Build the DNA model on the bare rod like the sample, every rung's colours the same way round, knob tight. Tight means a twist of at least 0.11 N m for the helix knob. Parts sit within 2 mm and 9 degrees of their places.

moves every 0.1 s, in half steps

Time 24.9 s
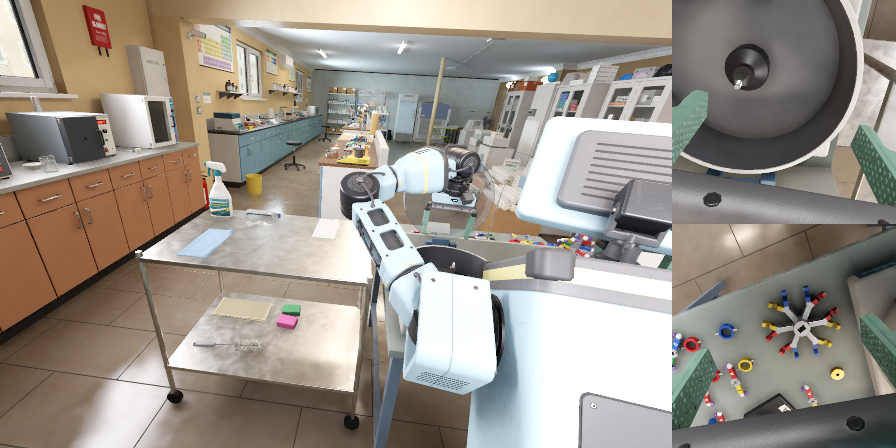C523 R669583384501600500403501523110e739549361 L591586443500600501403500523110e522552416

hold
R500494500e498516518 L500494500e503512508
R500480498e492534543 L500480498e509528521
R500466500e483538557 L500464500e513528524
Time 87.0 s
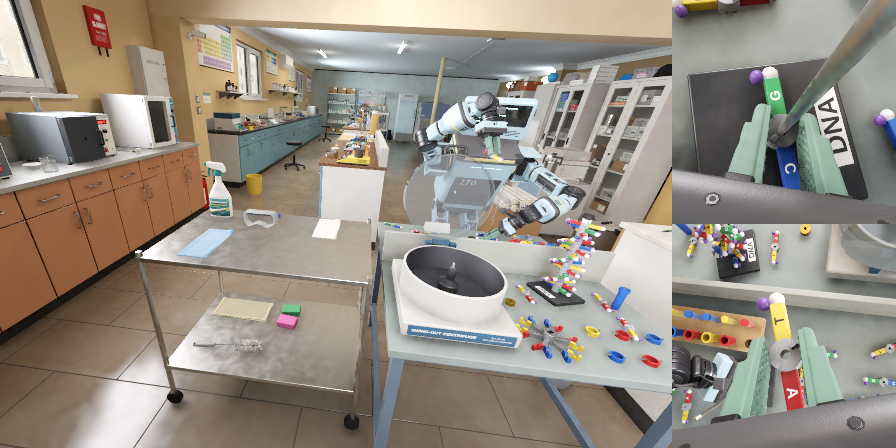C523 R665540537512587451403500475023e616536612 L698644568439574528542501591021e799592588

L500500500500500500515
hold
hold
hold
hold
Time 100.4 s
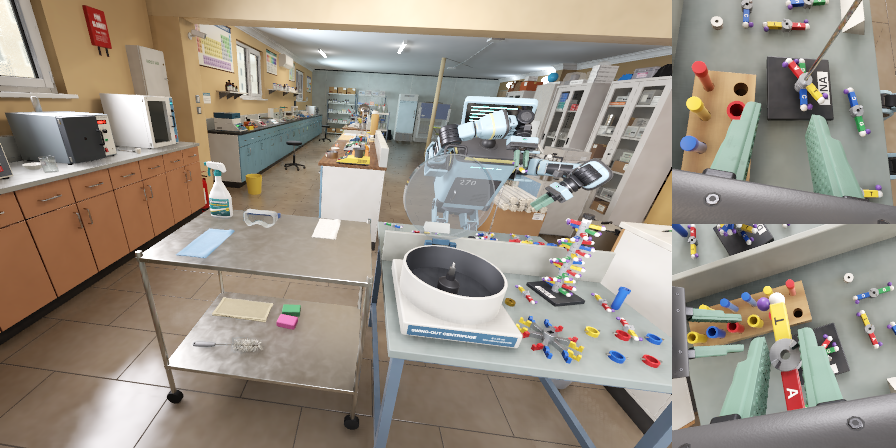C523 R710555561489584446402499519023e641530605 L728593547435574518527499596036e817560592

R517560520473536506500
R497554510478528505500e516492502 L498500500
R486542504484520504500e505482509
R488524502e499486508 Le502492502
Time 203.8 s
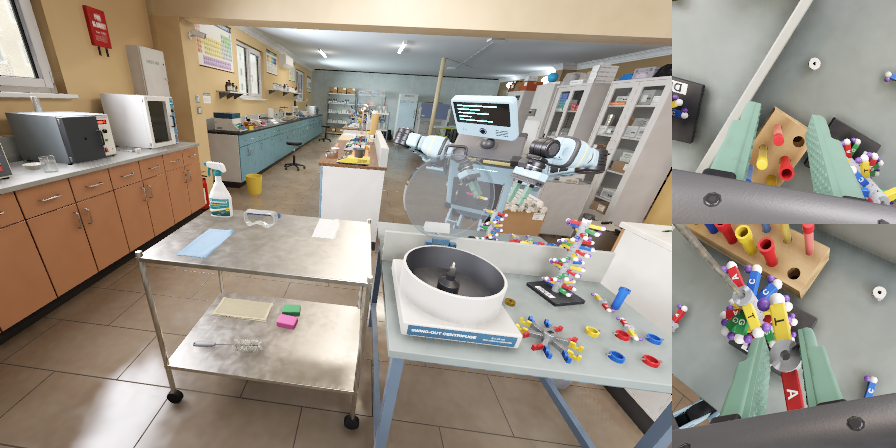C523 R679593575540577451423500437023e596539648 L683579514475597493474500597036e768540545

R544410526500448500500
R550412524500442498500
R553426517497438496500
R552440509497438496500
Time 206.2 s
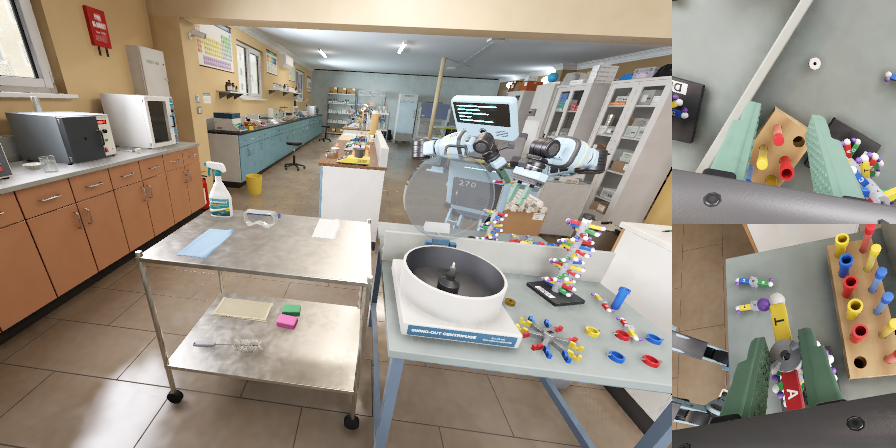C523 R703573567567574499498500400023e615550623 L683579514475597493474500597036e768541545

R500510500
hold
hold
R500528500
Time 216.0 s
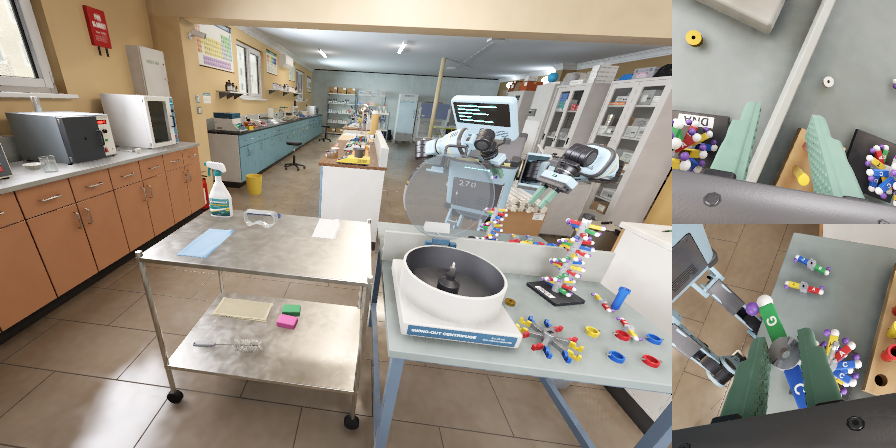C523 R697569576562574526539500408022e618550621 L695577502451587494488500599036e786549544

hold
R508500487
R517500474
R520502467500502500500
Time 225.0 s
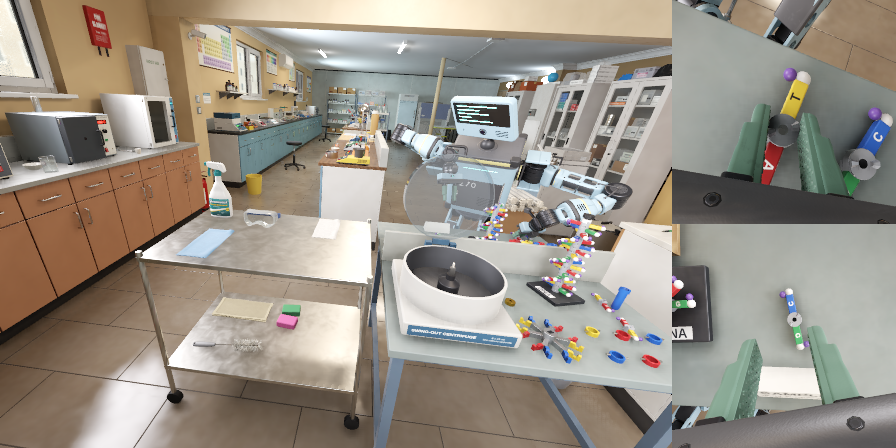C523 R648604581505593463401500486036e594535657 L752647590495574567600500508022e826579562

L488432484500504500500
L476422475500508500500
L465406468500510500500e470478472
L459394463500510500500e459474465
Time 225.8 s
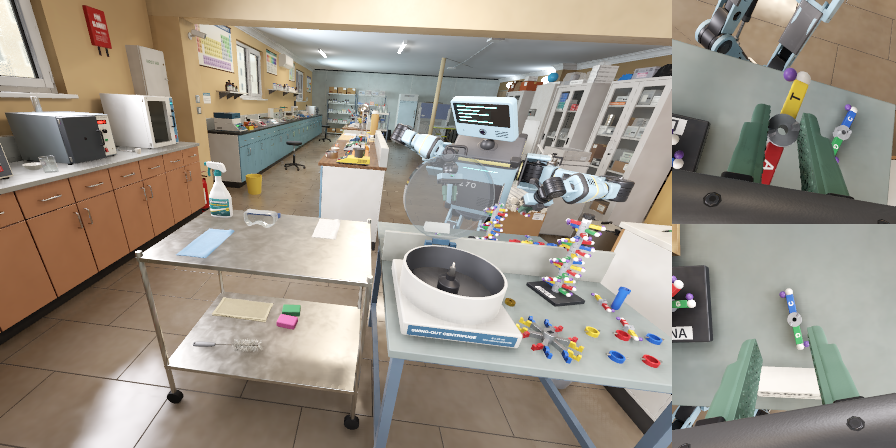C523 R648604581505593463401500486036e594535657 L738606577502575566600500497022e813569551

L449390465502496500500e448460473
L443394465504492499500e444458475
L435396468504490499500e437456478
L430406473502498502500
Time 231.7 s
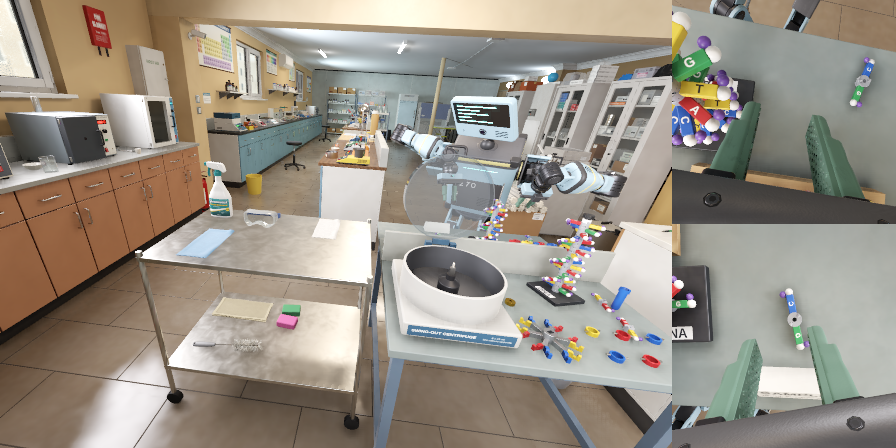C523 R648604581505593463401500486036e594535657 L728598561508583555599500485036e795563544

L602558541494518501500e591522534
L597564545498518500500e586522539
L594568550502518500500e578522542
L588572555508516497500e566526541
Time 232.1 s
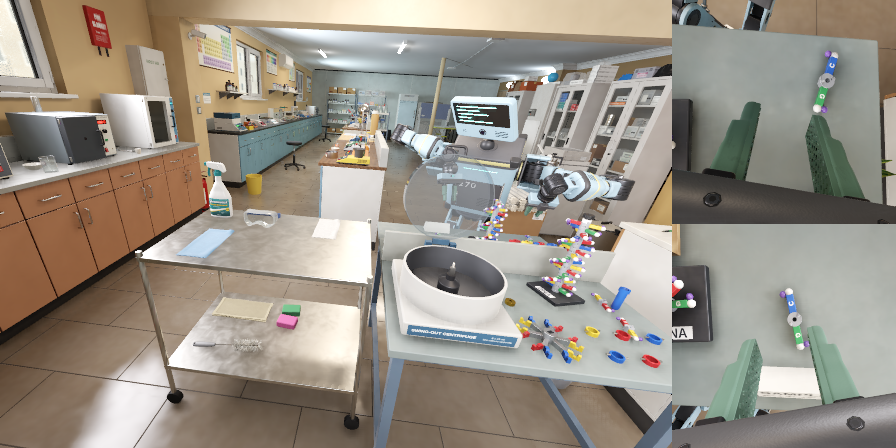C523 R648604581505593463401500486036e594536657 L748613571515584553596500472036e814568552

L582574557512516496500e558524541
L576574554513514494500
L568574551513512494500
L552566543511510494500
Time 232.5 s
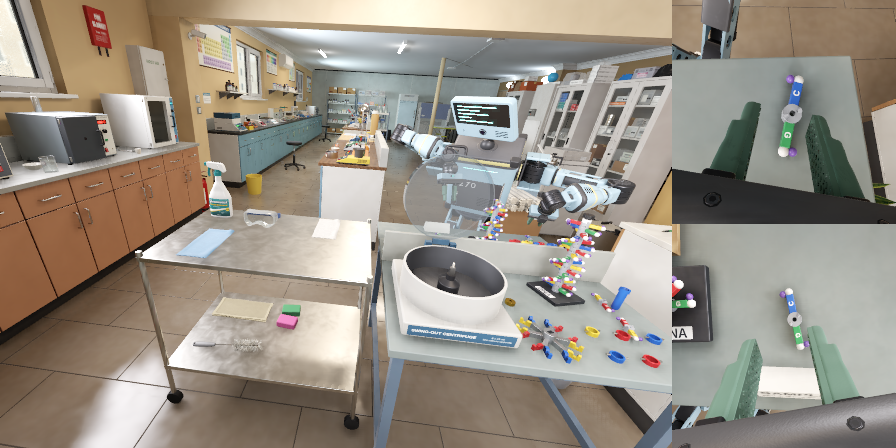C523 R648604581505593463401500486036e594536657 L764629583524577559593500463036e825573560

L535556532510506497500
L519534518506502497500
hold
hold
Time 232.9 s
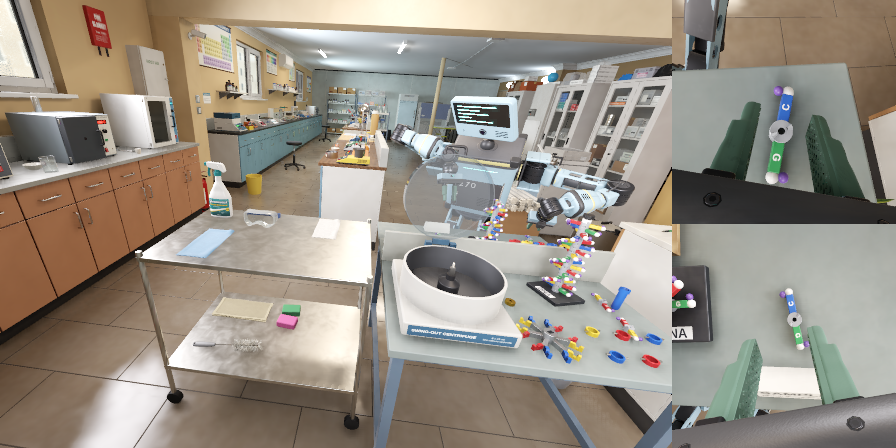C523 R648604581505593463401500486036e594535657 L767635587526575561592500461036e827576562

hold
hold
L504520501
L511542505500502500500
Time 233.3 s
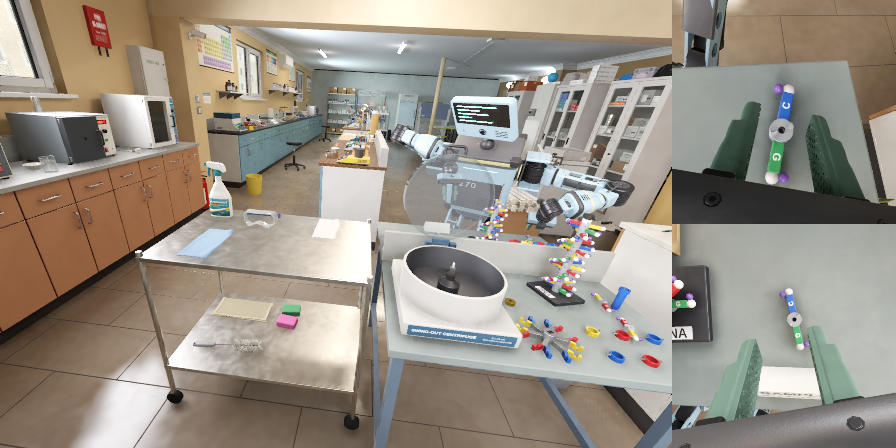C523 R648604581505593463401500486036e594535657 L768637587526575561592500461036e827576562

L513550506
L511548505
L506540503
L505534503
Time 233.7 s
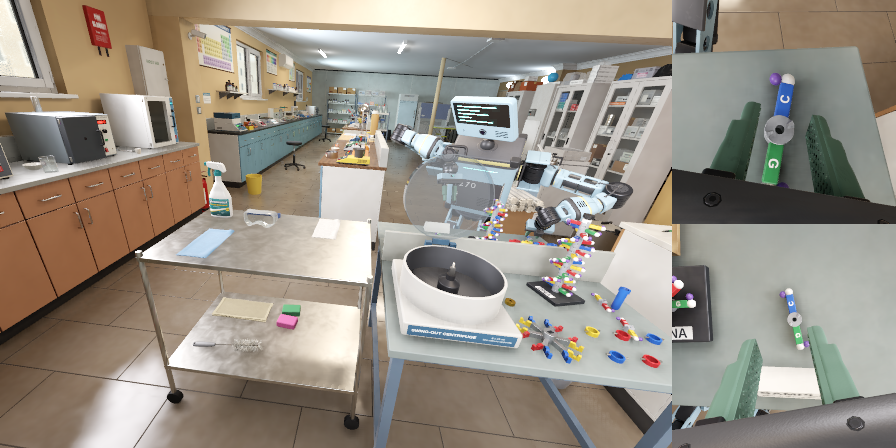C523 R648604581505593463401500486036e594535657 L770647588527574561592500460036e826579562

L503526504
L500520502
L500512500
L500506502
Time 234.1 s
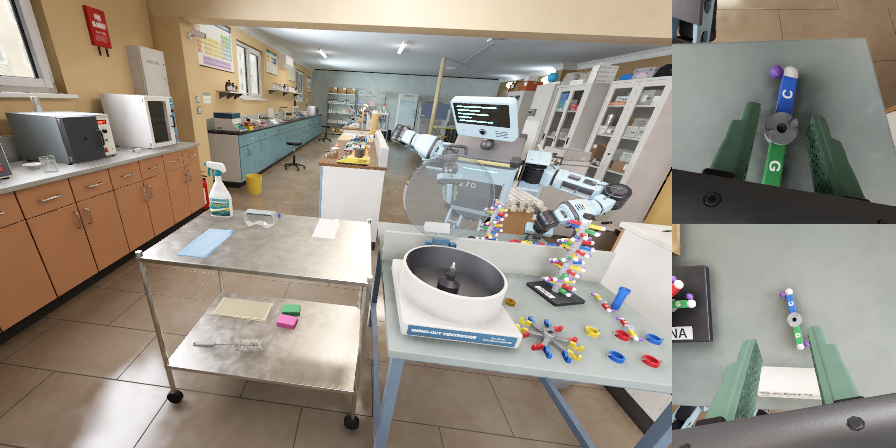C523 R648604581505593463401500486036e594535657 L770651588527575561592500460036e826580562

L500502502
hold
hold
L500500500500500500464
hold
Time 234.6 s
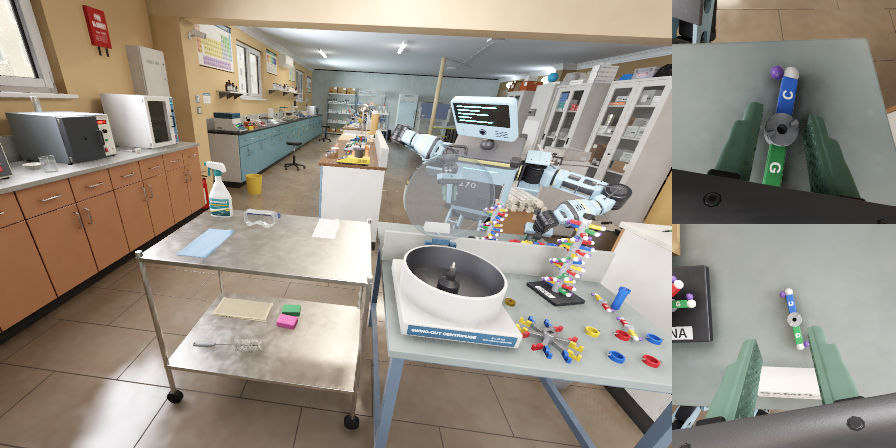C523 R648604581505593463401500486036e594535657 L770651588527575561592500460025e826580562

hold
hold
L500484498
L497454494
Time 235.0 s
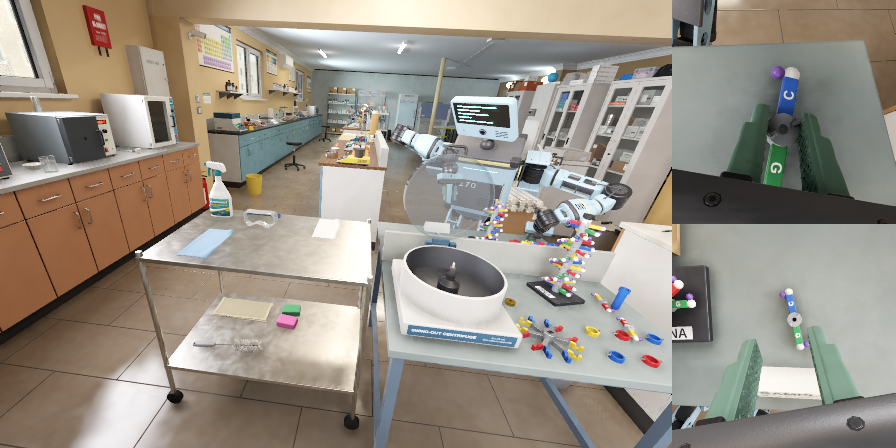C523 R648604581505593463401500486036e594535657 L770648588527575561592500460023e826580562

L488430489500498500500
L476418487500496500500e499476496
L459406483502492500500e488476485
L447396479502488500500e475476477
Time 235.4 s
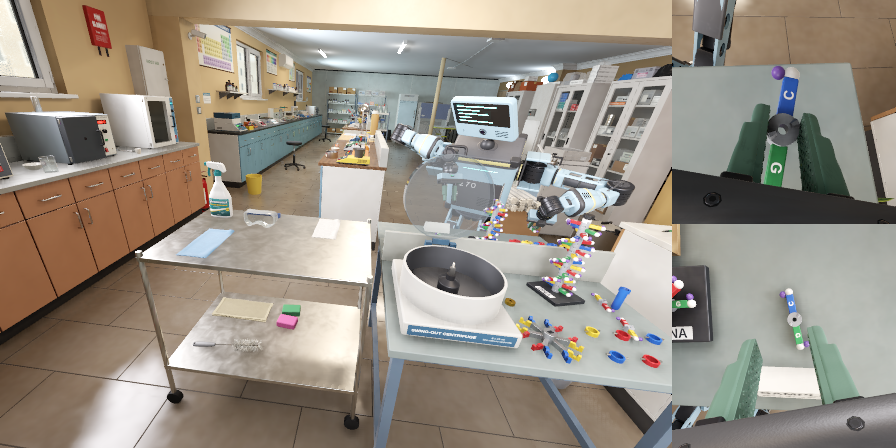C523 R648604581505593463401500486036e594535657 L763630585524575562594500465023e826575561

L436390476500484500500e468476472
L432390475500482500500e463470469
L432390477500478500500
L428388477500472500500
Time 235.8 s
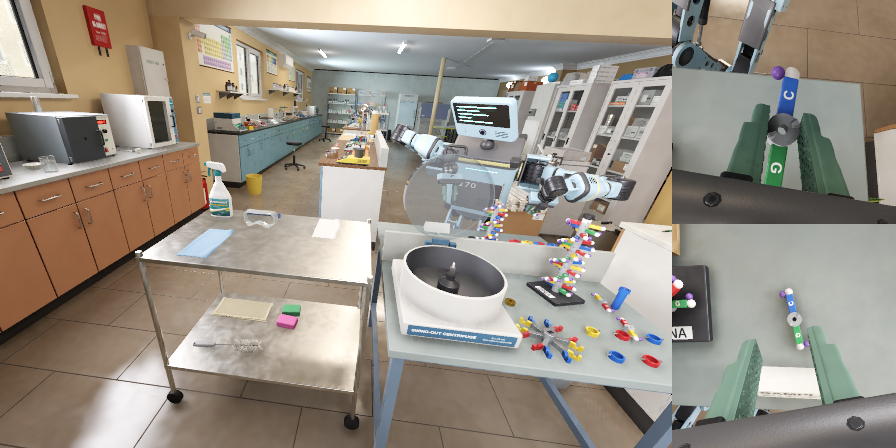C523 R648604581505593463401500486036e594536657 L750606580514576564598500479023e819569555

L426390478500468500500
L420392477498464500500
L414396475498460500500
L410400476500460502500e449456479
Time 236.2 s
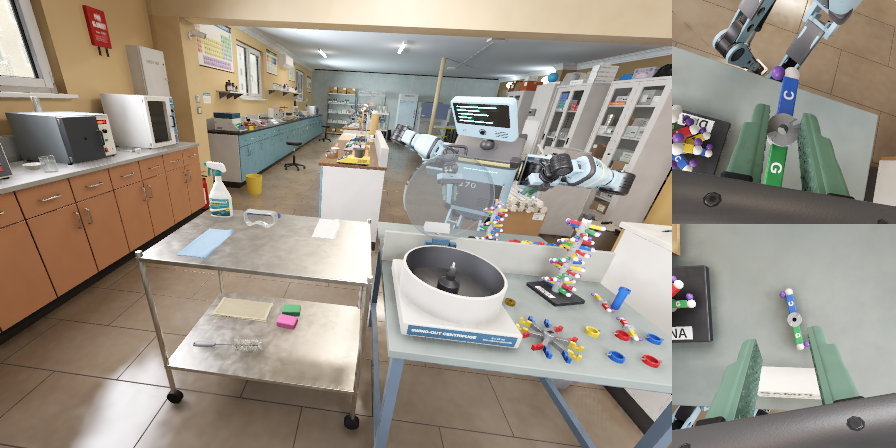C523 R648604581505593463401500486036e594536657 L733584575497576564600500505023e810562550

L408410476502464502500e447454481
L408420478504468501500e441458482
L417442483504476501500
L432464489502484502500
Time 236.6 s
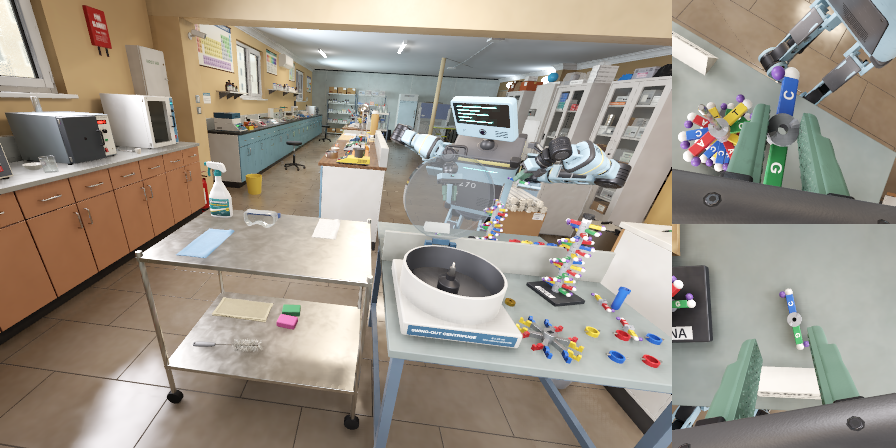C523 R648604581505593463401500486036e594535657 L716569571484575564597500524023e797553546

L455484494502492500500
L479494497
hold
hold
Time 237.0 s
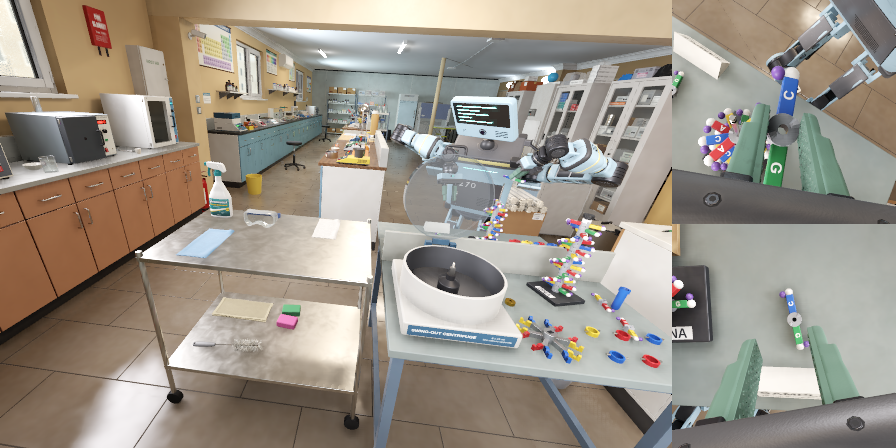C523 R648604581505593463401500486036e594535657 L710567570482574564596500528023e792552544

hold
hold
L484500498500498500500
L467500496
L459504497
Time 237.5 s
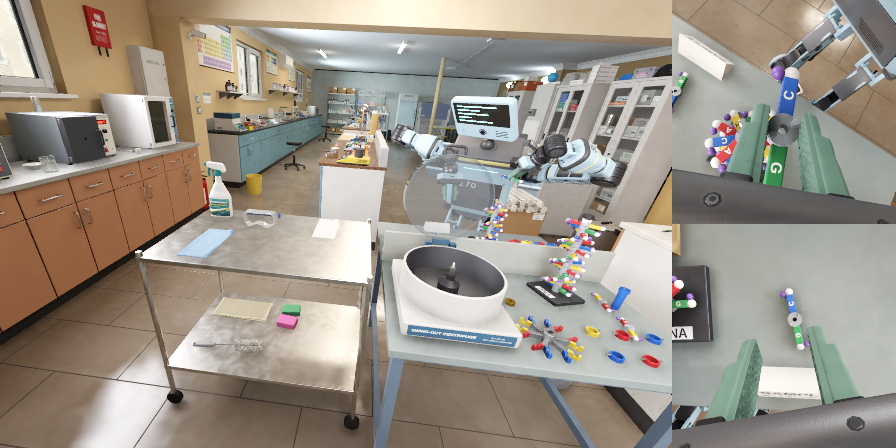C523 R648604581505593463401500486036e594535657 L707567569481574564596500528023e789551544

L461506497
L471508498
L480508499
L490510499
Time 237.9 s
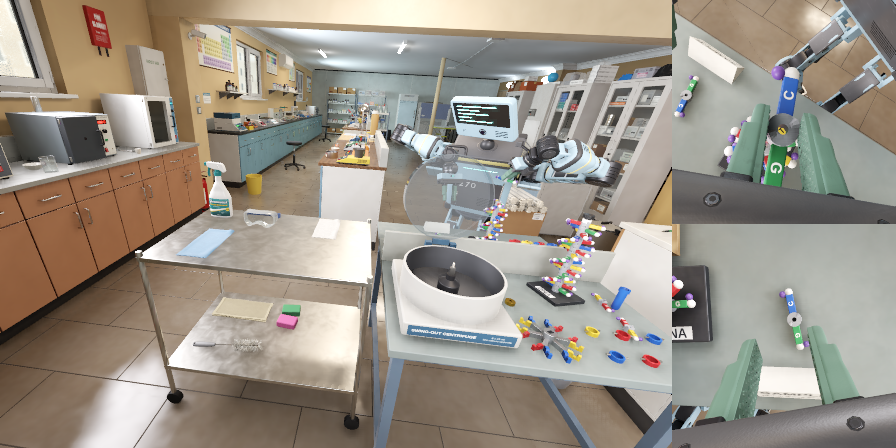C523 R648604581505593463401500486036e594535657 L700568569481574564596500528023e783551543

L496510499
L500510498e504496501
L502510500
L502512502
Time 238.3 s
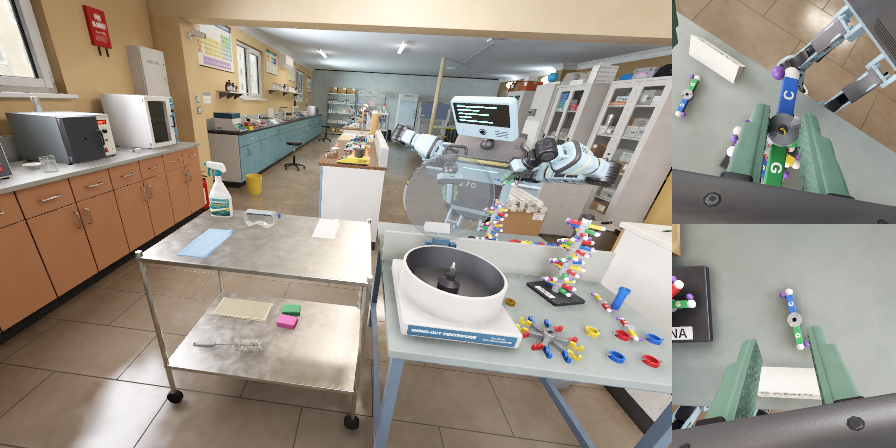C523 R648604581505593463401500486036e594535657 L700570569481574564596500528023e784551543

L500516500
hold
L500504500
hold
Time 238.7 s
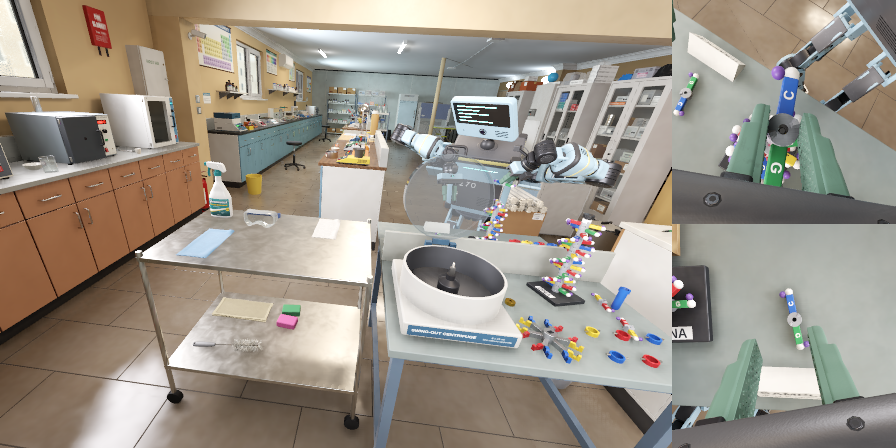C523 R648604581505593463401500486036e594535657 L700573569481574564596500528023e784552542

hold
L500526500
L500554500
L500570500
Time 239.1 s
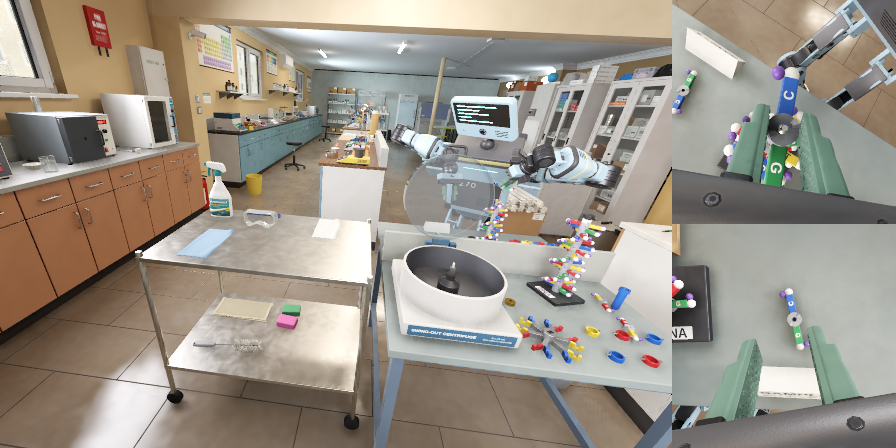C523 R648604581505593463401500486036e594535657 L700578569481574564596500528023e785555542

L500572500
L500562500e506524499
L500544500e506512499
L500526500
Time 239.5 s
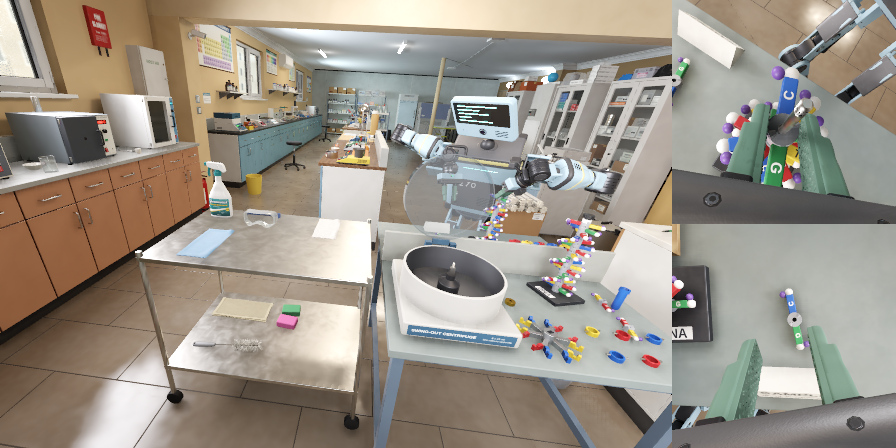C523 R648604581505593463401500486036e594535657 L700591569481574564596500528023e786560542

L502516500
L500508500
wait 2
L500500500500500500500
hold
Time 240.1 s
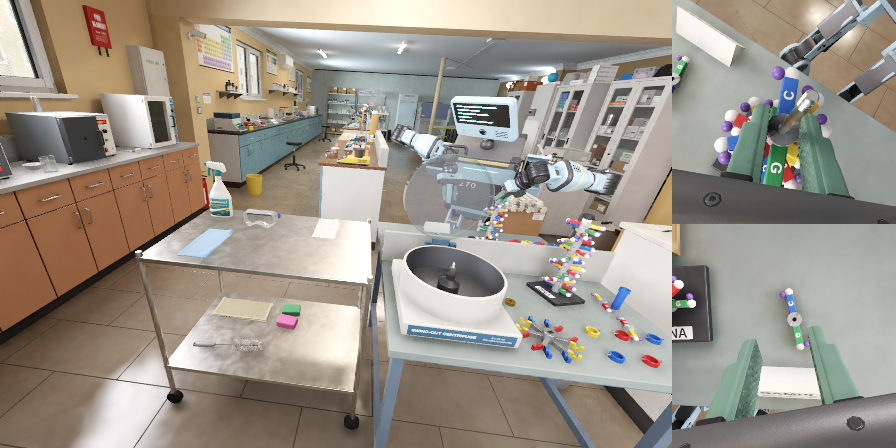C523 R648604581505593463401500486036e594535657 L700592569481574564596500528023e786561541

hold
hold
L500500500500500500513
hold
hold
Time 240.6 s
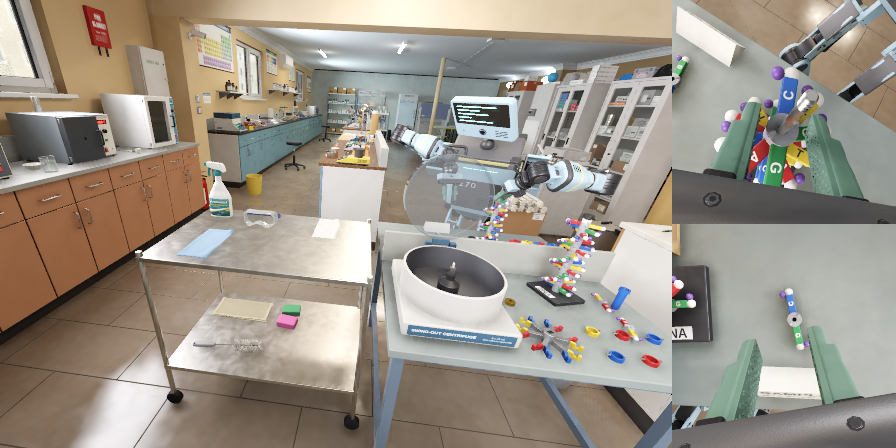C523 R648604581505593463401500486036e594535657 L700593569481574564596500528036e786561542

hold
L501492494
L505472479
L510456466500498500500
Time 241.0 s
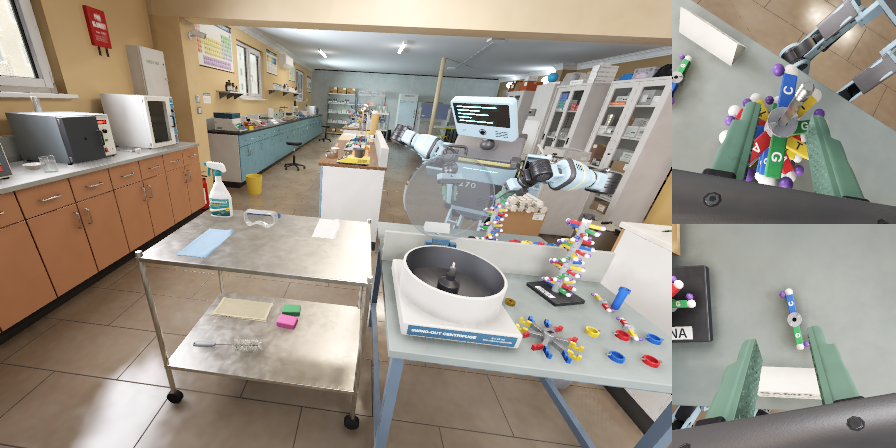C523 R648604581505593463401500486036e594535657 L701589566480574564596500529036e786560542

L515452460498492498500
L519458449498480498500
L529468433496462499500
L540476420494448497500e572490523
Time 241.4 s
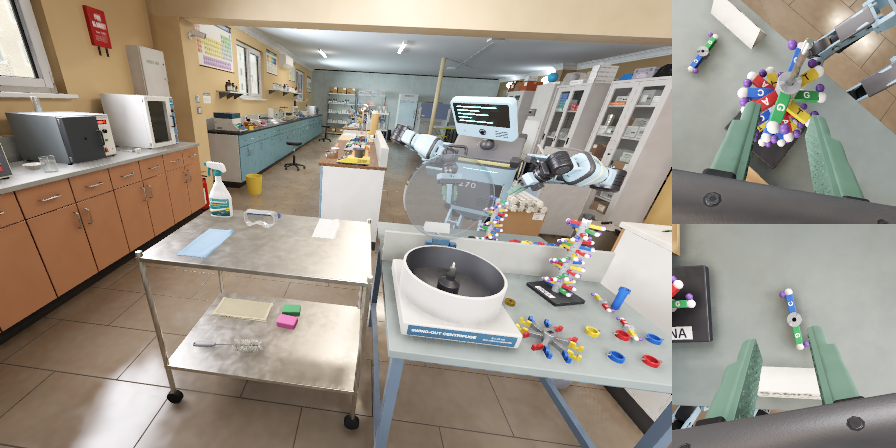C523 R648604581505593463401500486036e594535657 L706581554469576557588500547036e792558543

L547482413493442495500e572488527
L550488408493438495500e571494529
L552496406493436495500e567504529
R500500500 L556504404495436493500e561506530
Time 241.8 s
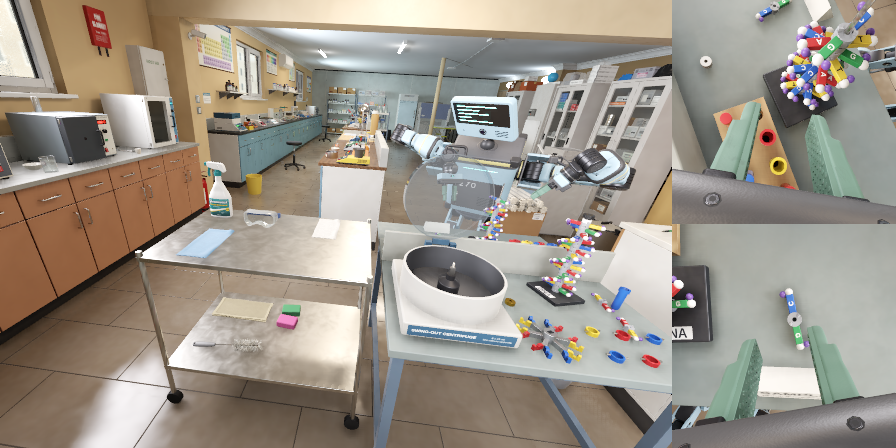C523 R648604581505593463401500486036e594535657 L716578537452579538562500578036e807557550

L561510401495438493500e550504528
L565516396495438493500
L566528394497436492500
L568538394499438492500
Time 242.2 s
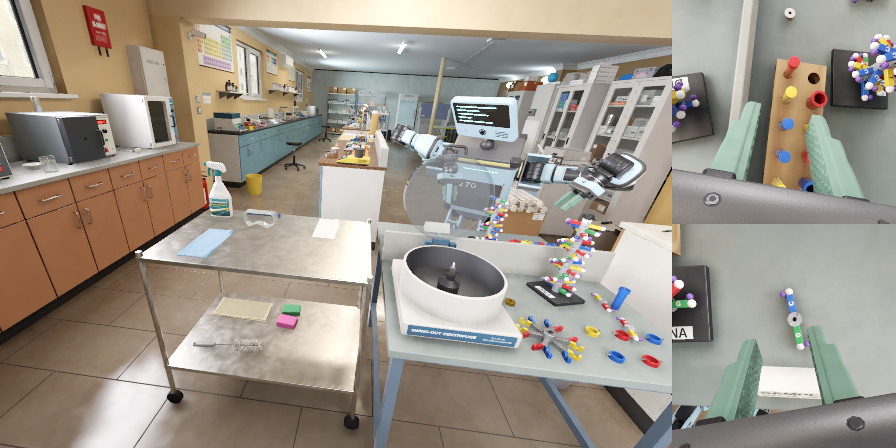C523 R648604581505593463401500486036e594536657 L731583512445583508514500599036e817559555

L569548396499438492500
L565556398499436492500
L556560408499438492500
L549566415501438492500
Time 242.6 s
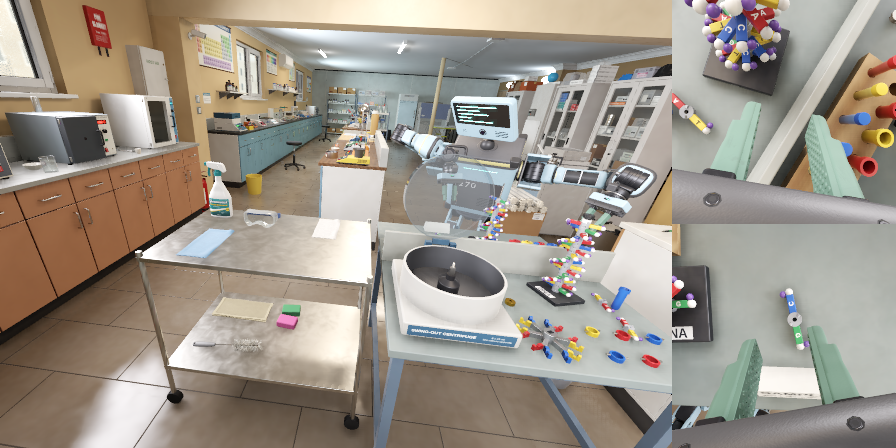C523 R648604581505593463401500486036e594536657 L745595491451586483468500595036e821562557

L538564424503436492500e494500497
L529564431503436492500
L522560438503436494500
L517562447503436494500
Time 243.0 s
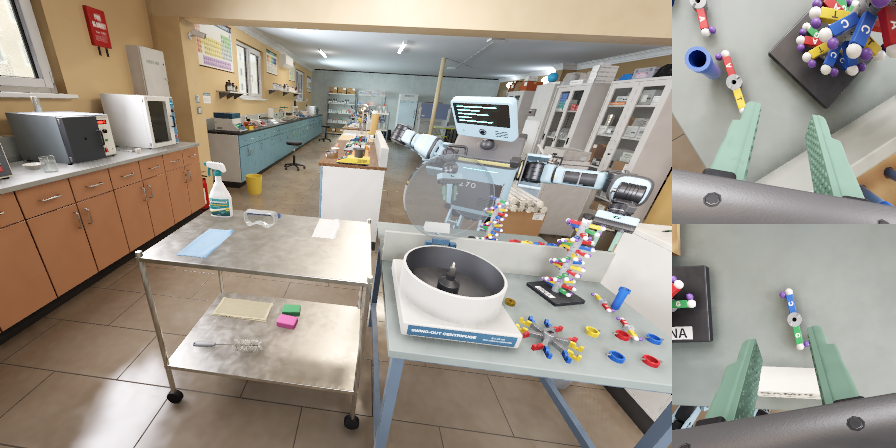C523 R648604581505593463401500486036e594535657 L751607478465588468432500574036e818563555

L512560452503436495500
L510560454505438495500
L508558458506438497500
L505560461506438497500
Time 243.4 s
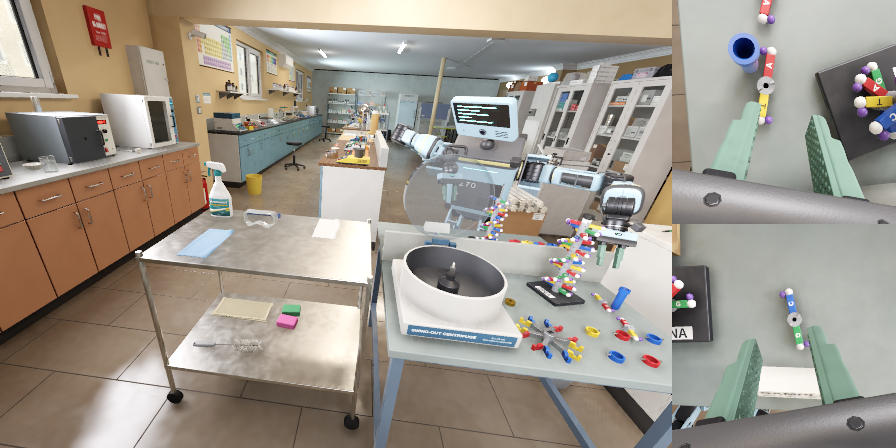C523 R648604581505593463401500486036e594535657 L754621467487591460405500530036e810564550

L503562465506438497500e437508470
L502560471506446499500e440512474
L501556478504458499500e449516481
L500546486502474500500e462516485
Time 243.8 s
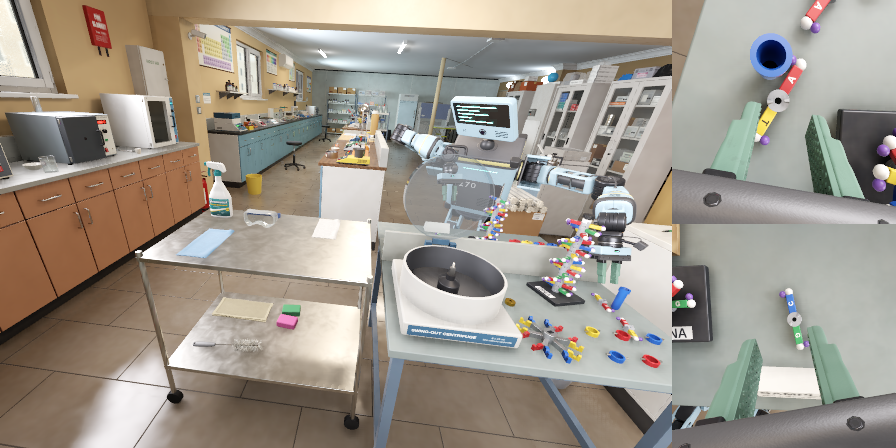C523 R648604581505593463401500486036e594536657 L754634461502593462400500494036e797567544

L499522492500488500500
hold
hold
L501518496
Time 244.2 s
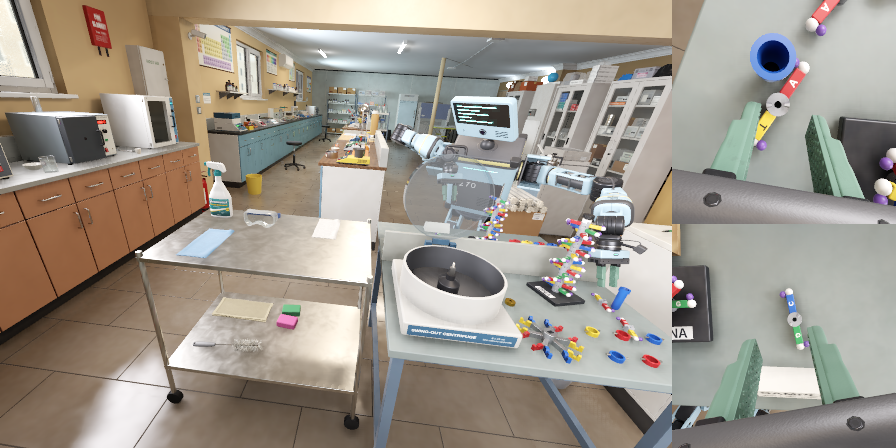C523 R648604581505593463401500486036e594535657 L754635461503592462400500491036e795568543

L505538489
L505548489502500500500
L505544489
L501540492
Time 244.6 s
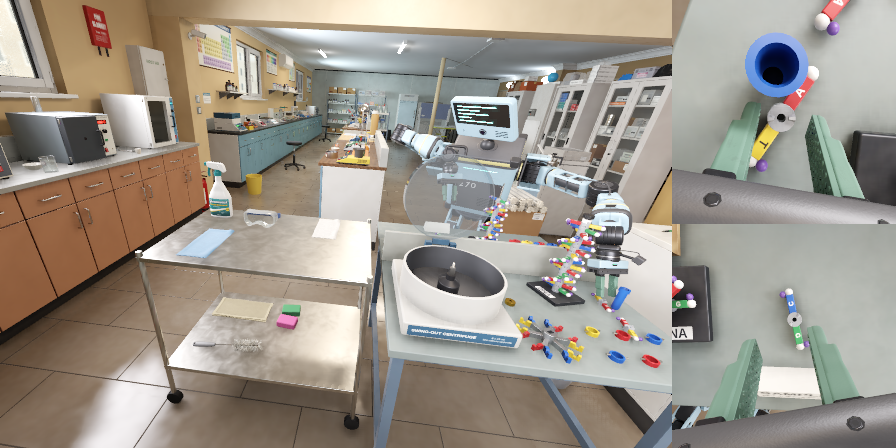C523 R648604581505593463401500486036e594535657 L755644458504593463400500491036e791573542

L501534492
L499526494
L499518496
L502510498
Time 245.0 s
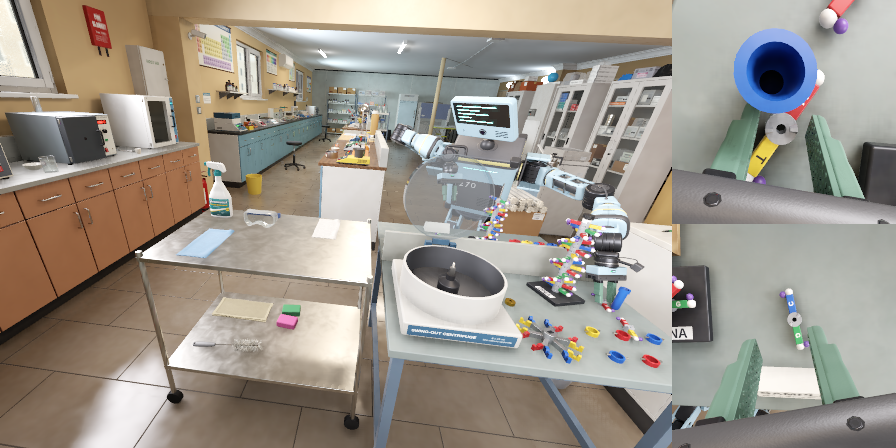C523 R648604581505593463401500486036e594535657 L755650457504593463400500491036e789576542

L502506500
hold
hold
L500500500500500500464
hold
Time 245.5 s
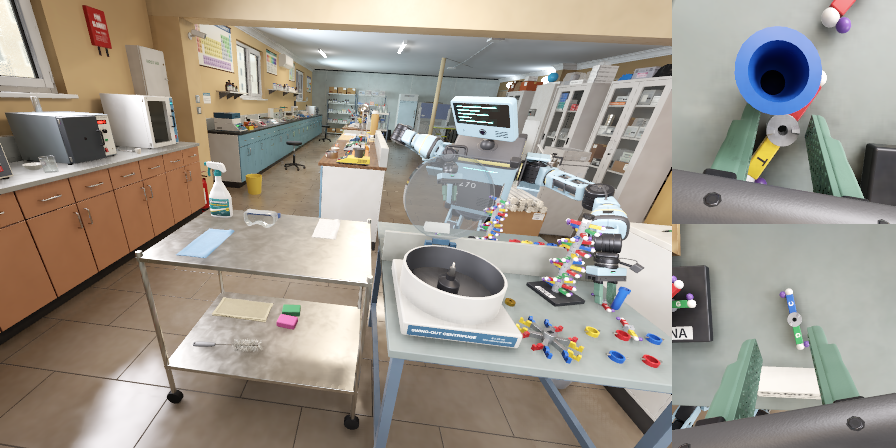C523 R648604581505593463401500486036e594535657 L755651457504593463400500491029e788577542

hold
hold
L498496500
L497474508
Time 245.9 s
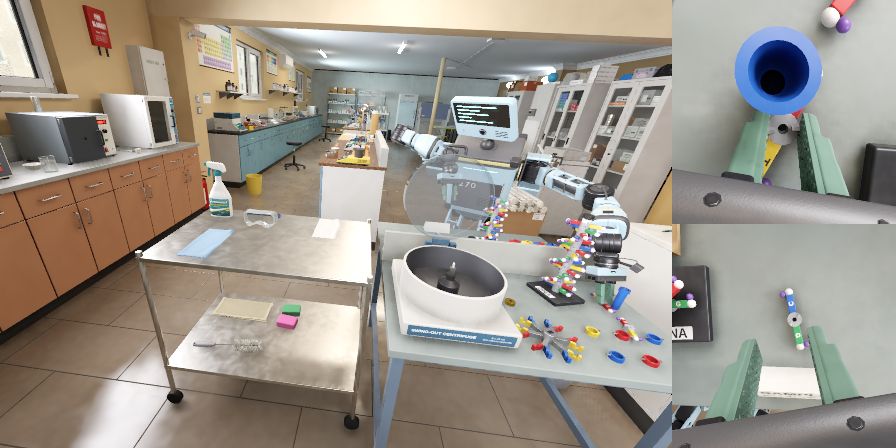C523 R648604581505593463401500486036e594535657 L755651457503593463400500491022e788577542

L494448517500502500500
L492436527500514502500
L489436538498530502500
L487430550498546500500
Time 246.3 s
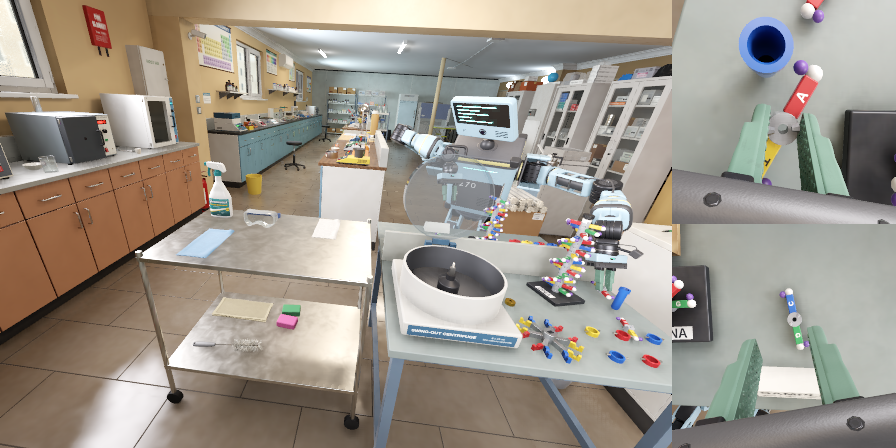C523 R648604581505593463401500486036e594535657 L753638463499592462400500502022e798570544

L484422563498558500500
L481418571498564500500e574472536
L482418575498564502500e565476536
L478418578498564502500e557484535
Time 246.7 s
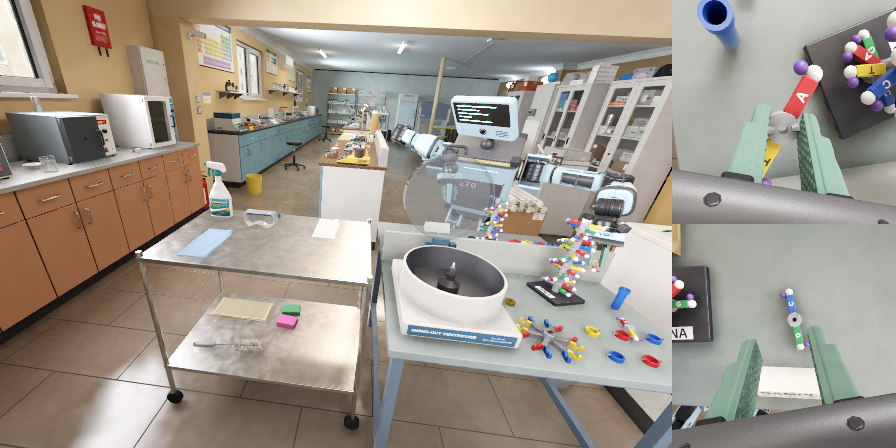C523 R648604581505593463401500486036e594535657 L749621477482591464411500545022e813564552

L478420580498564502500e547490534
L475418586499566504500e541490531
L474416590499564504500
L471416597499562504500
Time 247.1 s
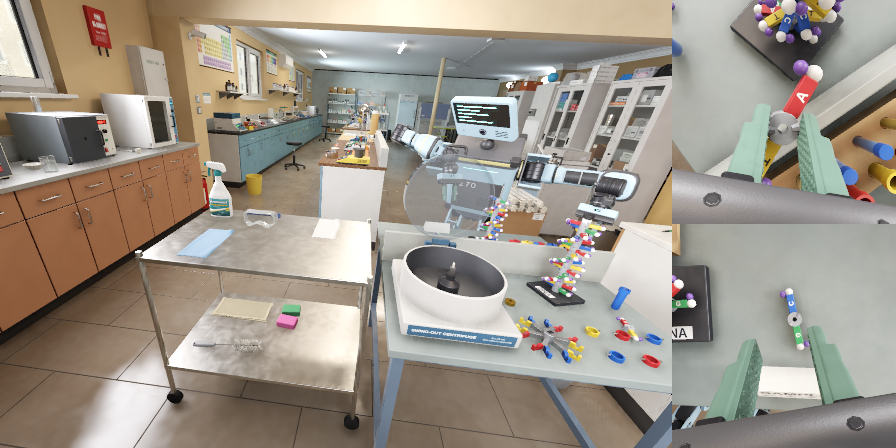C523 R648604581505593463401500486036e594535657 L745606493467590472437500578022e822562558

L469420601501558504500
L466424604501552504500
L464426604501546504500
L462432606502540502500
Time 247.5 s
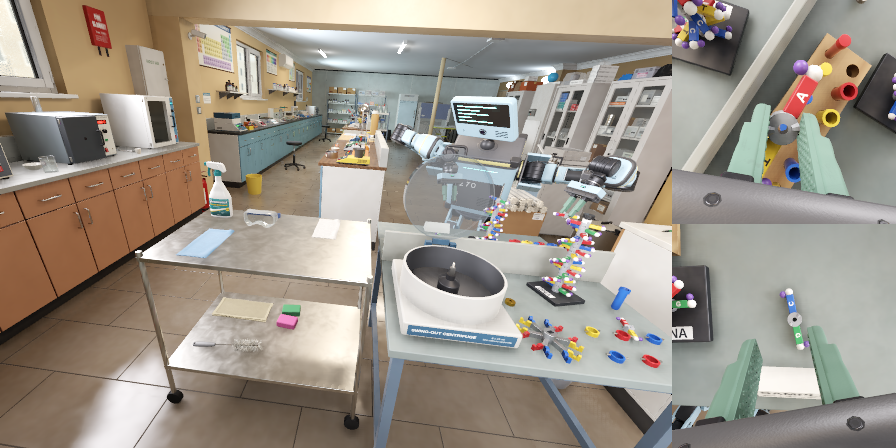C523 R648604581505593463401500486036e594535657 L738587517456589488476501597022e825561561

L458436609502536502500
L455442611502530502500e487472494
L451446614502524502500e480472489
L449452612502520502500e465472481
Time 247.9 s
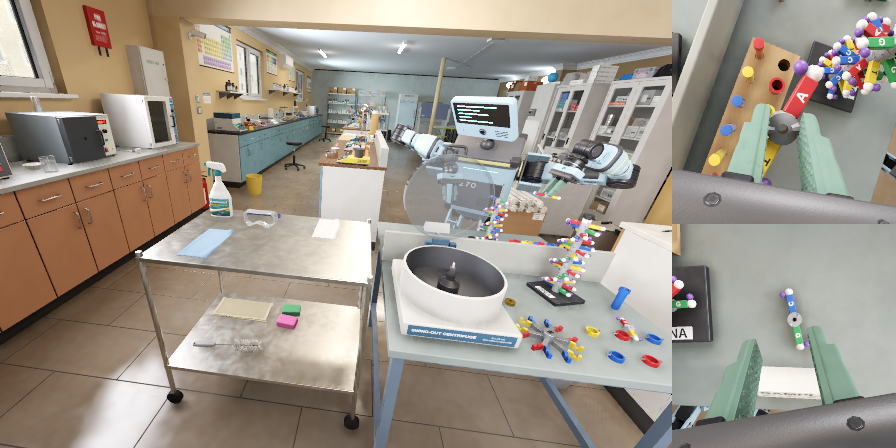C523 R648604581505593463401500486036e594535657 L730576538454589497496501600022e823555560

L445458612502518500500e459466477
L440464609502518498500e442458472
L436470608501518494500e424458464
L437482597501520492500
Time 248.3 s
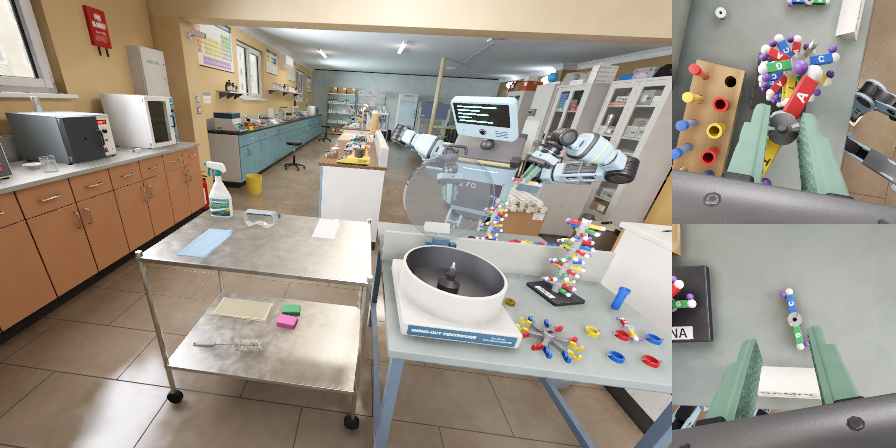C523 R648604581505593463401500486036e594535657 L716567564456590504511501599022e811547554

L437492583501520490500
L443504554499518490500
L455512526499514492500
L475510507
